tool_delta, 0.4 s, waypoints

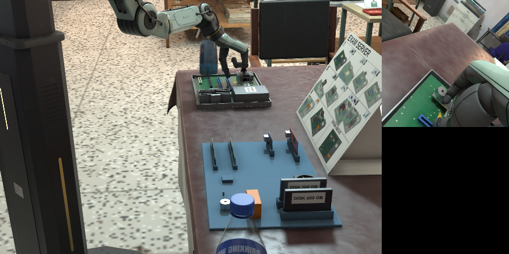R 151 580 1837, 3 100 0, 98 -3 17, 16, tips 19 33 149, 20 83 150, 8 52 90, -13 48 79. Base. Camera 1398, -1 40 92, 100 2 0

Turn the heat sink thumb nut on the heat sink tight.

R532510500500500499497t500500500i500494499m500500500r500500500 B500500501
